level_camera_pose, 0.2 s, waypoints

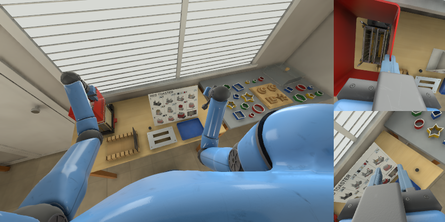R 274 544 505, 11 73 67, 92 19 -35, 40. L -485 579 493, -7 96 25, 96 0 27, 3. Base. Camera 914, 0 83 56, 100 0 0
R568636376511573567592519465040 L379645373493596525596500527003 B500500500

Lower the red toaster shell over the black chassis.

R569636376 L379648373492596525596501527000
